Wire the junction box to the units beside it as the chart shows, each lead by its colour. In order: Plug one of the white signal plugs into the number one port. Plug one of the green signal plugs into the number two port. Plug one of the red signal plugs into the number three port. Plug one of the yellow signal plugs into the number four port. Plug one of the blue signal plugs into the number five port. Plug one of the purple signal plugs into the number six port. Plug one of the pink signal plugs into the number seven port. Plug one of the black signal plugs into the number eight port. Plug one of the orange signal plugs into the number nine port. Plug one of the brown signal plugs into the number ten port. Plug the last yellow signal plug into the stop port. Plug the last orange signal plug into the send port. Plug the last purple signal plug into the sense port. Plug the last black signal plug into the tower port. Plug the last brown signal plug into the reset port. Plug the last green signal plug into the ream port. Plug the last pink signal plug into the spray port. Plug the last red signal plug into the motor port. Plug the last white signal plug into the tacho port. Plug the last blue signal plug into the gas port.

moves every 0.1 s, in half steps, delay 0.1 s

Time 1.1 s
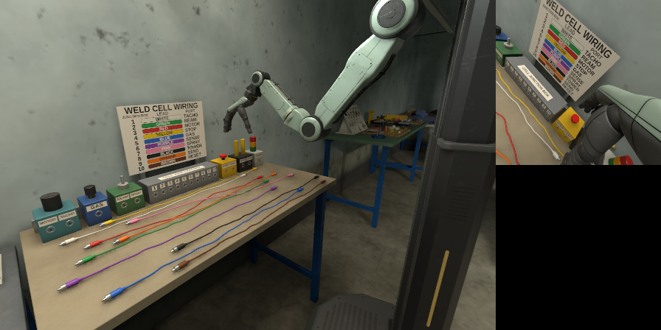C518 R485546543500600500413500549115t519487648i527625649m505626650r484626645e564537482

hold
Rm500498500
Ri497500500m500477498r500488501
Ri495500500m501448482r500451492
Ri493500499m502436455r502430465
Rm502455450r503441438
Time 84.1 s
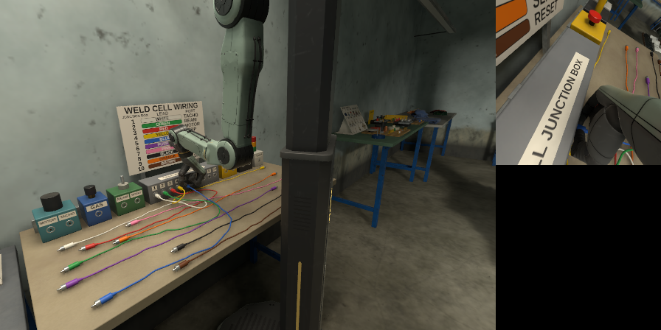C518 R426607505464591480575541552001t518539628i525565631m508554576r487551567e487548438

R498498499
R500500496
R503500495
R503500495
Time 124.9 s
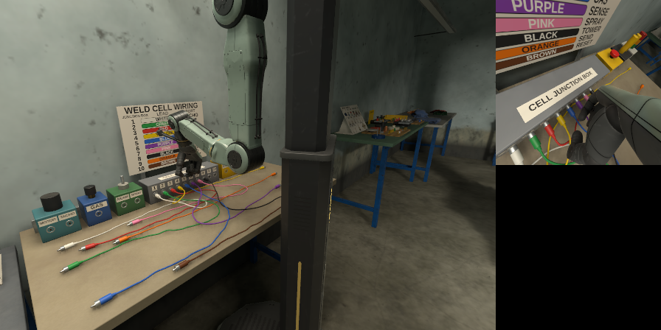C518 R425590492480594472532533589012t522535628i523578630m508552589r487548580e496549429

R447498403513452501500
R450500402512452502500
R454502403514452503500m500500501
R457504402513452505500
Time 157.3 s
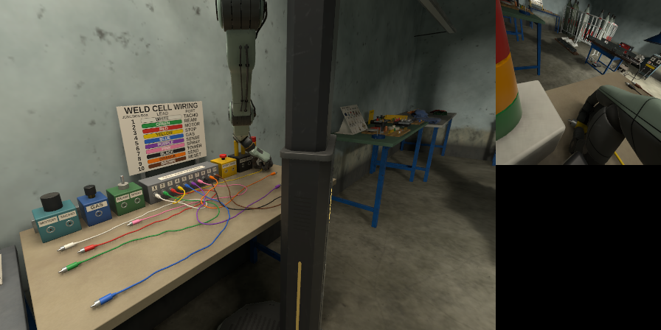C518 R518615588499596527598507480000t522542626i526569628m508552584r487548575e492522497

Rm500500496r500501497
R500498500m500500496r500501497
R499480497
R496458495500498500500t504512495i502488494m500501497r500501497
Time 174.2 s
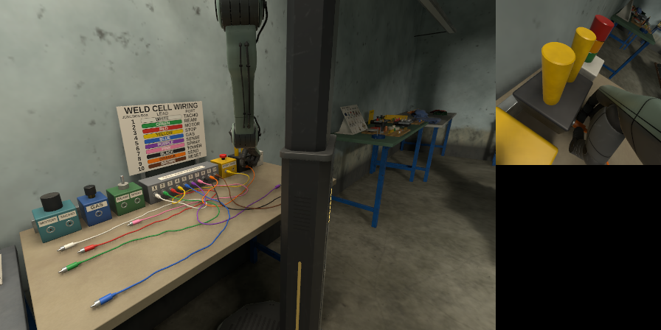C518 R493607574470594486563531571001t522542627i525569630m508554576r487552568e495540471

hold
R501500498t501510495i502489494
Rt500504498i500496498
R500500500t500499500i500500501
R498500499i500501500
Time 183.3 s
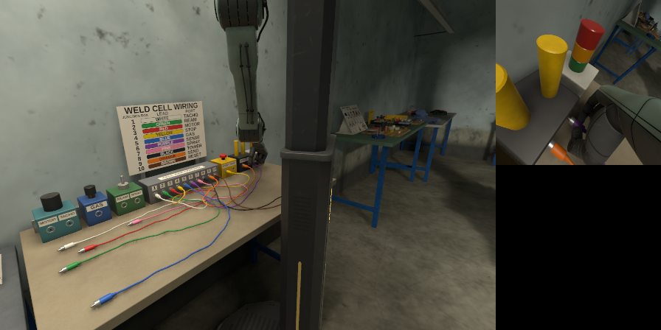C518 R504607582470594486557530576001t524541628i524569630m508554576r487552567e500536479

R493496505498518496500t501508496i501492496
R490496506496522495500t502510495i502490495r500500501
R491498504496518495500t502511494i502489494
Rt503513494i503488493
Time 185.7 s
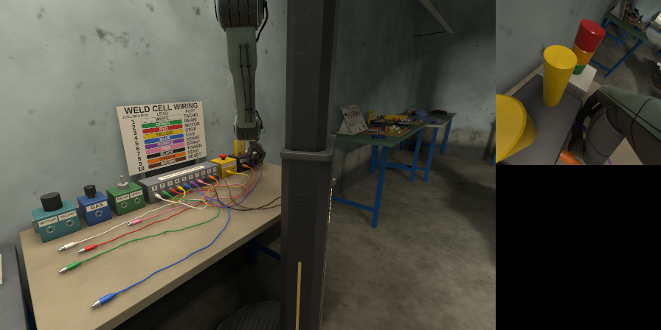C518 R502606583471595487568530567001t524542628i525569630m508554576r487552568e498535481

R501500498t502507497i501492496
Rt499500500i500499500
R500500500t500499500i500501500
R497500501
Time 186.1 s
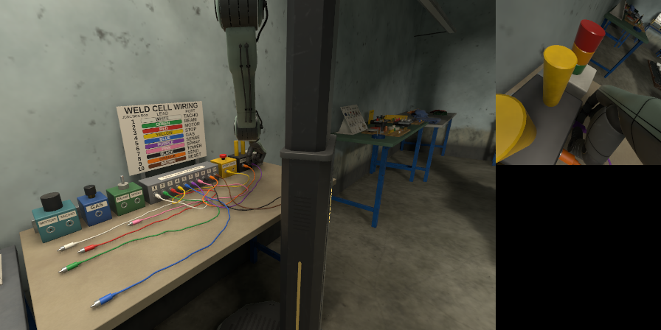C518 R502606583471595487568530567002t524541628i525569631m508554576r487552568e498535481

Rt500500499i500501499
R500496500t501499499
R514478496t501495501i500505500m500500501r500500501
R531460490500502500500t499492502i498510500m500499506r500498505
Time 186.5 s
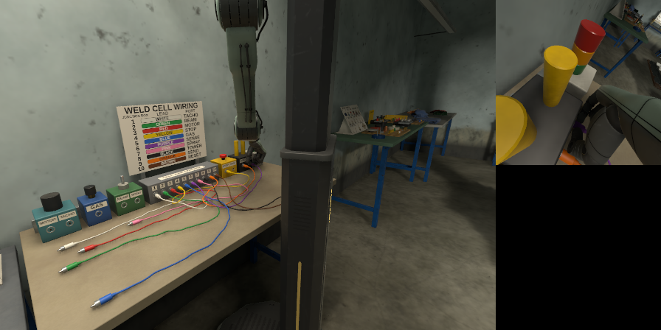C518 R502606583471595487568530567004t524539628i525571630m508554576r487552568e498534481

R556454467502516497500t498495501i498508500m500500507r500499506
R577458445506532494500t498499500i499503500m500500507r500499506
R582470434507544492500m500500507r500499506
R581482431505552491500m500499506r500498505
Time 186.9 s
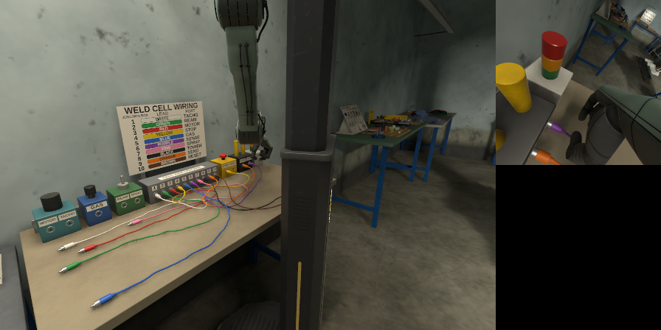C518 R514597577472596493577527559014t523533629i523579630m508554583r487551574e500539474

R578490432504554489500r500498504
R575496432502554488500m500499502
R576500431502554488500
R576502431501554487500
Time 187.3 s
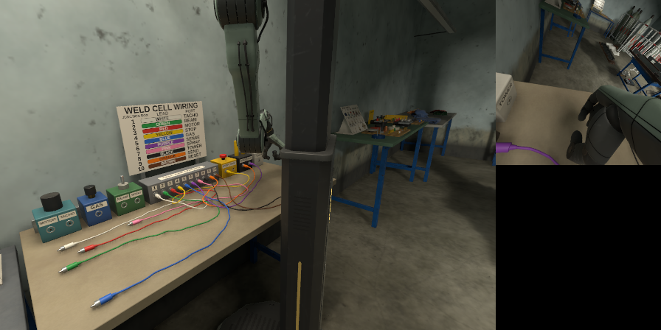C518 R531594563479597508595518525012t522534629i524579631m508553589r487548579e501543462

R577504429499556486500
R576506431498556487500
R575508432496556486500
R576514431496554486500
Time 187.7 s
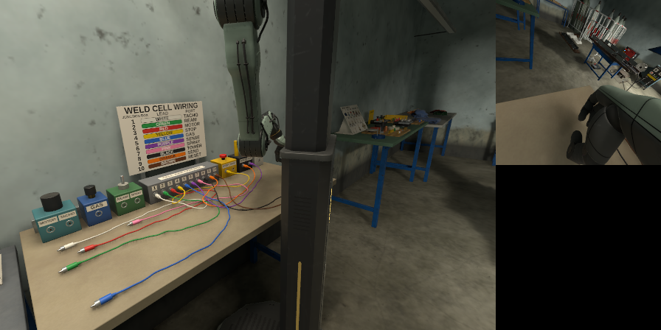C518 R549594548493599515598510484012t522534629i524579631m508552589r487548579e503545457

R577522429495548488500
R576530431494538490500
R557536448496522495500
R535538467
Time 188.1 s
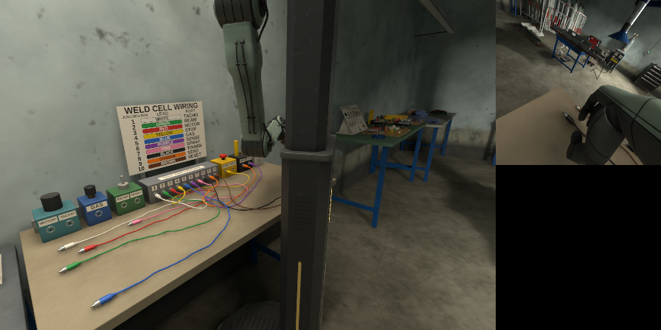C518 R567599533506599513587501450012t522534629i524579631m508552589r487548579e506545456

R515526486499502497500
hold
hold
R511510509
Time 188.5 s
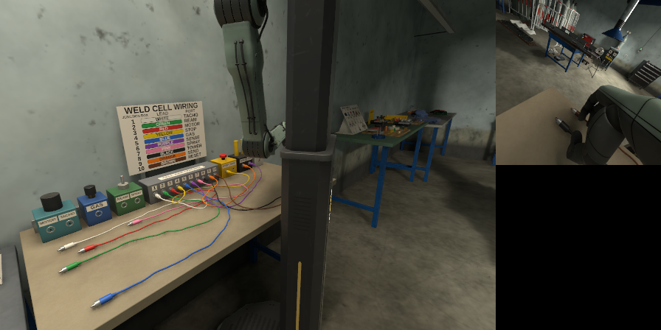C518 R571604529508599512585500447012t522534629i524579631m508552589r487548579e506545454

R521520519500498500500
R520532518500496500500
R514540512
R507540504
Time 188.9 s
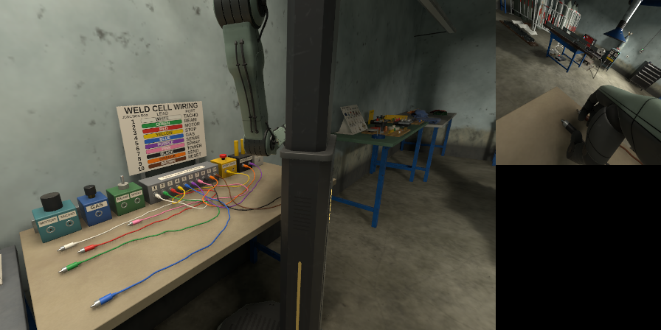C518 R575608532507599512586500448012t522534629i524579631m508552589r487548579e508544458

R502532501
R500518500
hold
hold
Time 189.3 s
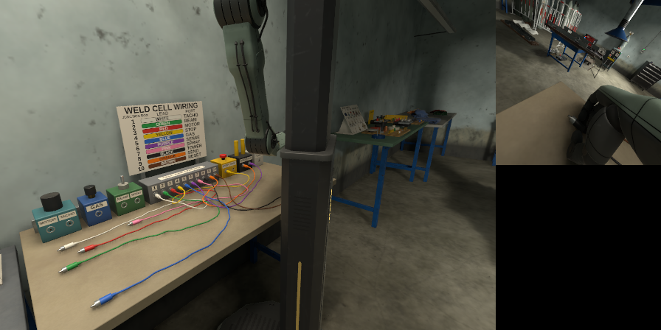C518 R576615532508599512586500449012t522534628i524578630m508552589r487548579e509543460

Rt500503500i500497500
Rt500504500i500495500
hold
Ri500496500
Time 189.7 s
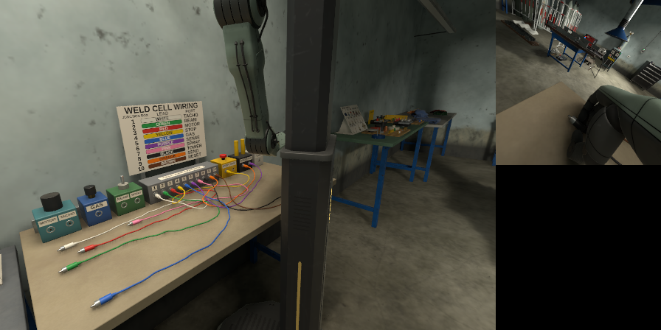C518 R576615532508599512586500449008t522536628i524576630m508552589r487548579e509543460

Rt500502501i501496501
Ri501496501
Rt500502500i501495500
Rt500501499i500498498
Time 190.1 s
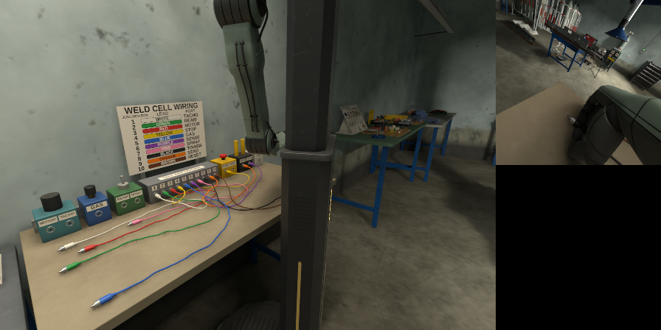C518 R576615532508599512586500449004t522539629i524572631m508552589r487548579e509543460

Rt501507496i501493495m500500497r500501497
Rt502513493i502488492m500500496r500500496
Rt502514493i503487493
Rt502515494i503487494m500500496r500500497
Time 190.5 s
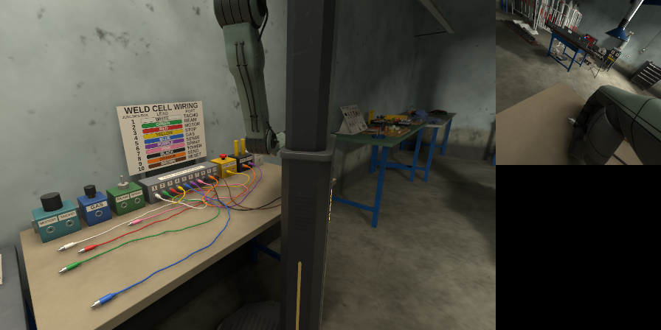C518 R576615532508599512586500449001t522540627i525569629m508552587r487549577e509543460

Rm500500496r500500497
Ri500487494m500500496r500500497
Rm500500496r500501497
R500498500t504514494m500500496r500501497
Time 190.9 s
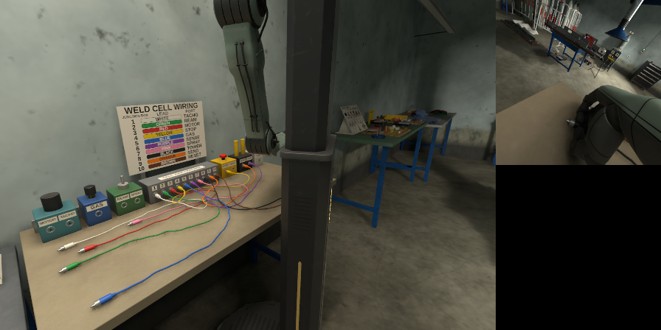C518 R576615532508599512586500449000t521542627i528568629m508552582r487548573e509543460

R496478502
R492450509500496500500m500501497r500501497
R481426526499486502500
R466418543500476504500
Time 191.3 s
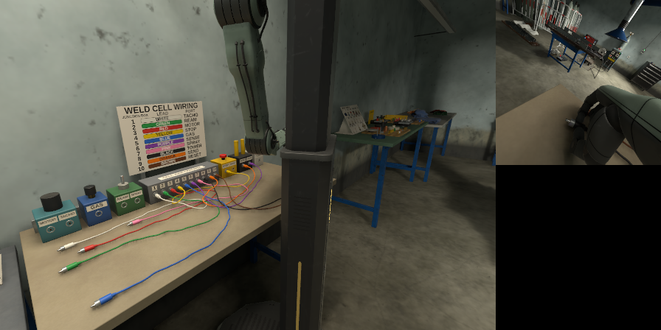C518 R575610533507599512586500450000t521542627i527568630m508553578r487550570e509544459

R452430560501464507500m500501499r500502499
R445448572500454509500
R439466578499450511500
R437478582500450512500
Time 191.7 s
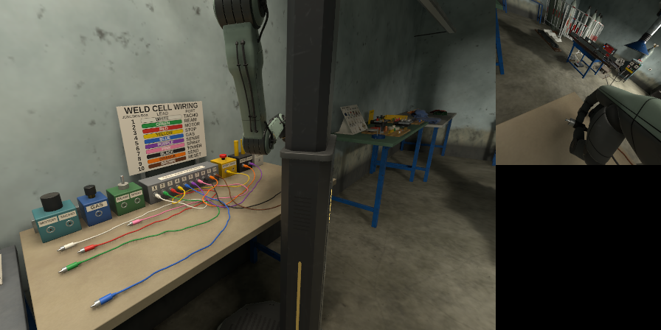C518 R564595545500599513596504474000t521542627i527568630m508554576r487552568e507543461

R436490583499450511500
R435500582499450511500
R435510582499450511500t505514493
R435518585498450508500
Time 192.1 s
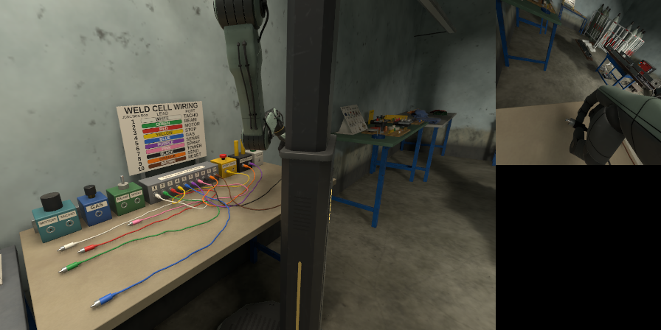C518 R550592563488599508599511511000t521542627i527568630m508554576r487552567e506541468

R436526583498450508500
R437532579497452510500
R440536574496460507500
R443540569498470503500
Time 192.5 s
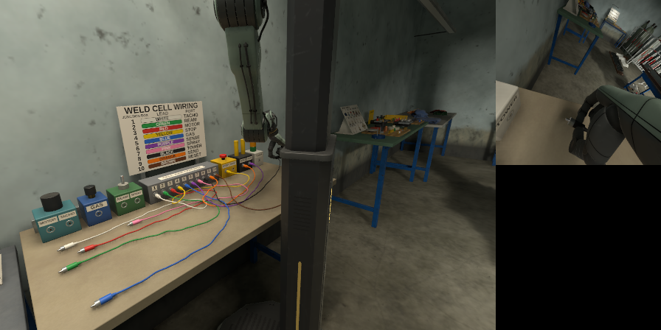C518 R535598581480598498587519546001t522541627i527568630m508554576r487552568e506535479

R452538556501484503500
R463534541502494501500
R479522525
hold
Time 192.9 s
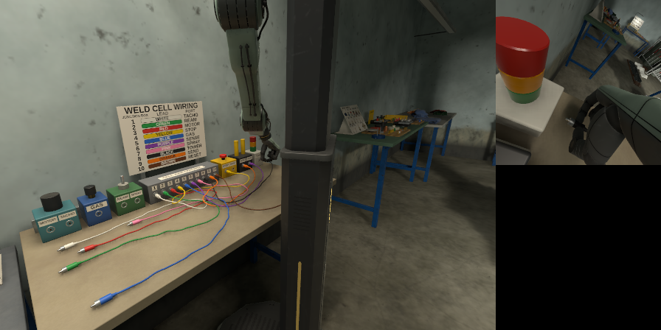C518 R524606593479598493578521558001t522541627i527568630m508554576r487552568e504527492

Rt505514493
Rt505510496i500490495r500500499
R501502498502500501500t504506498i499494497m500500499
R500502500
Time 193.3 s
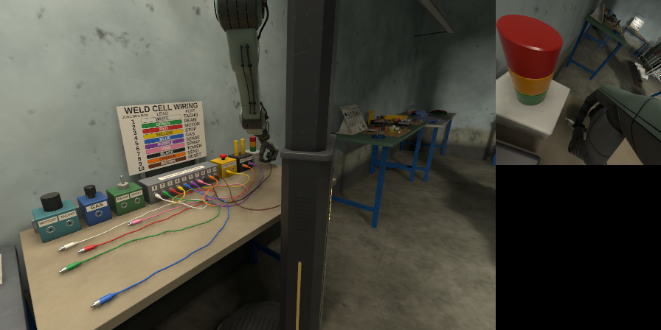C518 R523607594479598494578521559001t524541627i527568630m508554576r487552567e504526493

Ri500495497
Rt501507497
R498500499
R497500501
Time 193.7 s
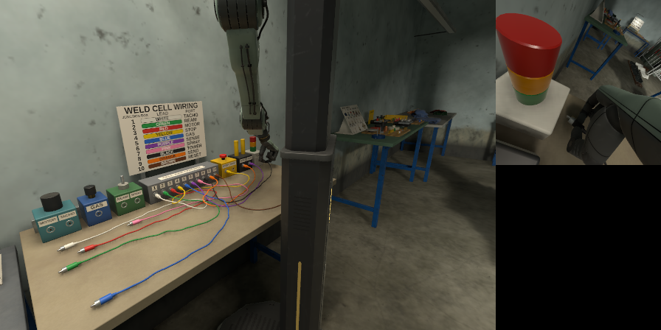C518 R523607594479598494578521559002t525540628i525569630m508554575r487552567e504526493

hold
R499500502499500502500
hold
hold
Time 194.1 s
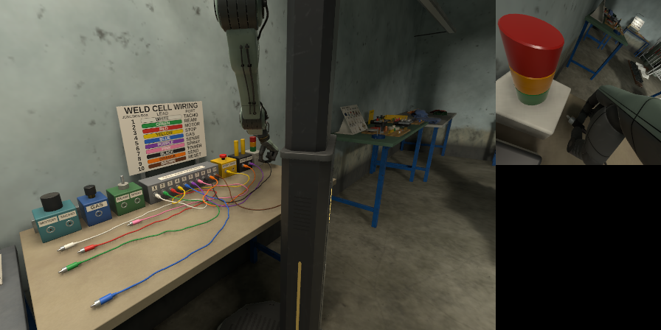C518 R522607594478597494578521559002t525540628i525569630m508554575r487552567e504526493

hold
R497498505502476504500
R492496509507452508500
R491496511508452509500t500508497i501493497m500500501r500500501
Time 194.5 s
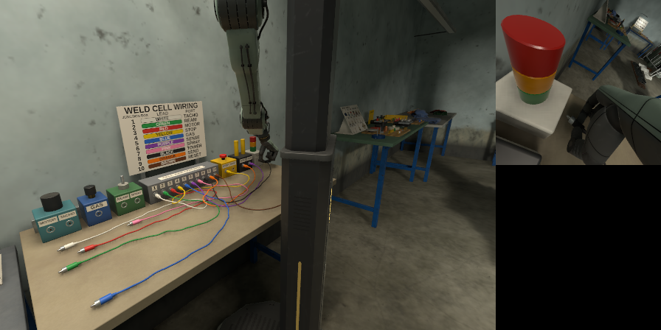C518 R522607595478597493573522564002t525540628i525569630m508554575r487552567e505526493

R491498511506472506500t500509496i501491496
R490498513t501511495i502490495
R490500510t501509496i501492496
R492500507500502500500t501506497i501494497r500500499
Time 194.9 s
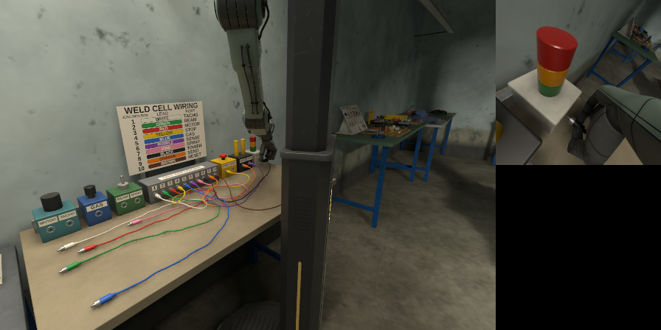C518 R520607597475596491556522580002t524541628i524569630m508554576r487552567e507525493

R493498505499510497500
R493498505498518496500t501509496i501492496
R493498505498524496500t502511495i502491495
R492498507498524496500t502512495i502489495r500500501
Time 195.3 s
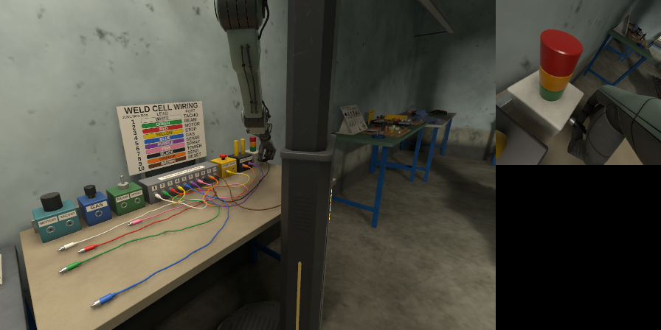C518 R519607598476597491562522575002t523540628i524569630m508554576r487552567e505524495

R493498505t503514494i502488494
R494498506499504497500t504515493i503487493
R495498504t504515493i503487492
Rt504517493i503485492
